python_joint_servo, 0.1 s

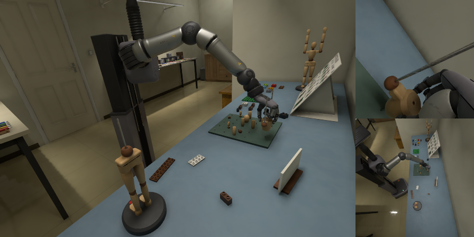R joints 109 -7 -17 68 -22 -14 54, 643 -239 812, -4 -6 -100, 87 -50 -1, 22, tips 12 16 105, 13 63 105, 5 38 53, -9 36 48. Torso joints 744. Base. Camera 432 -922 1143, -22 89 -40, 98 19 -12
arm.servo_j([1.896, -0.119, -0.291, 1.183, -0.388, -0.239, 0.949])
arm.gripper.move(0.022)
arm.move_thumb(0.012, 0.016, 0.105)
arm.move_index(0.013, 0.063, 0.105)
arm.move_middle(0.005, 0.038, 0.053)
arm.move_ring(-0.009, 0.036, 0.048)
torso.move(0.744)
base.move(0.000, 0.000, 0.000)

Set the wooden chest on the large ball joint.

arm.servo_j([1.920, -0.115, -0.282, 1.199, -0.396, -0.246, 0.944])
arm.gripper.move(0.007)
arm.move_thumb(0.014, 0.028, 0.102)
arm.move_index(0.014, 0.051, 0.103)
arm.move_ring(-0.009, 0.036, 0.047)
torso.move(0.769)
